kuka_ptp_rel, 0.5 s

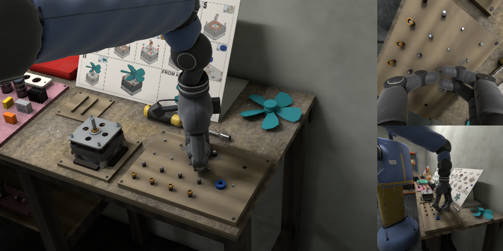R joints 108 19 -120 91 -67 17 73, 826 -65 6, -1 0 -100, 4 100 0, 2, tips 0 -14 159, 15 13 161, -15 9 159. Torso joints 574. Camera 787 -917 766, 2 79 -62, 99 -9 -7

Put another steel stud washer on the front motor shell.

PTP_REL {A1 1.20, A2 0.24, A3 0.77, A4 0.17, A5 -1.22, A6 1.06, A7 -0.21}
GRIP(0.5)
